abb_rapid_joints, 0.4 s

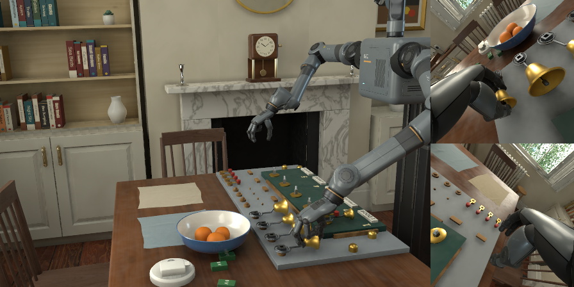R joints 36 91 -77 121 22 -33 79, 507 -322 182, -1 0 -100, 100 5 -1, 54, tips 17 11 123, 27 82 125, 6 82 125, -13 40 67. L joints 19 66 -53 78 43 -21 41, 565 472 53, -1 1 -100, -100 -5 0, 33, tips 17 -25 123, 26 -73 124, 6 -74 125, -13 -40 64. Torso joints 763. Base. Camera 1011 1602 654, -14 -96 -24, -99 15 -3
T_ROB_R: MoveAbsJ [36.5,91.5,-76.7,121.0,21.7,-33.4,79.5], vmax, fine, tool0;
T_ROB_R: g_MoveTo 54.3;
T_ROB_R: Set_thumb [17.3,11.4,123.5];
T_ROB_R: Set_index [26.8,81.9,124.6];
T_ROB_R: Set_middle [5.6,82.3,124.5];
T_ROB_R: Set_ring [-13.1,40.2,66.6];
T_ROB_L: MoveAbsJ [18.9,66.4,-53.4,78.2,42.8,-21.1,40.5], vmax, fine, tool0;
T_ROB_L: g_MoveTo 32.7;
T_ROB_L: Set_thumb [16.6,-24.5,123.2];
T_ROB_L: Set_index [25.9,-73.0,124.4];
T_ROB_L: Set_middle [5.6,-74.4,124.5];
T_ROB_L: Set_ring [-13.2,-40.1,63.6];
Set_torso [763.0];
Set_base [0.0,0.0,0.0];

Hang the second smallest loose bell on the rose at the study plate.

T_ROB_R: MoveAbsJ [36.4,91.6,-76.6,121.1,21.6,-33.3,79.5], vmax, fine, tool0;
T_ROB_R: g_MoveTo 54.1;
T_ROB_R: Set_thumb [17.3,11.1,123.5];
T_ROB_R: Set_index [27.1,82.1,124.6];
T_ROB_R: Set_middle [5.6,82.3,124.6];
T_ROB_R: Set_ring [-13.2,40.4,66.4];
T_ROB_L: MoveAbsJ [14.8,73.3,-49.5,91.7,37.1,-26.6,49.3], vmax, fine, tool0;
T_ROB_L: g_MoveTo 17.6;
T_ROB_L: Set_thumb [18.8,-44.4,117.5];
T_ROB_L: Set_index [24.9,-61.2,122.5];
T_ROB_L: Set_middle [5.6,-63.3,121.5];
T_ROB_L: Set_ring [-13.2,-40.1,58.6];
